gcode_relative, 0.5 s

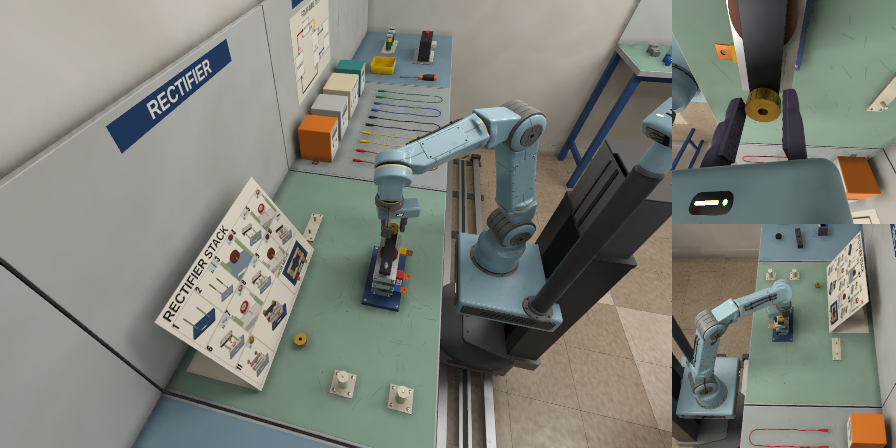R 447 248 1029, 0 0 -100, 95 30 0, 38. Base. Camera 412 861 1684, 19 -66 -73, -97 -24 -3

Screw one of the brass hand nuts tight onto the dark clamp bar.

G91 G1 X-6.4 Y4.9 Z-0.2 A0.2 B0.1 C28.1 S0.0
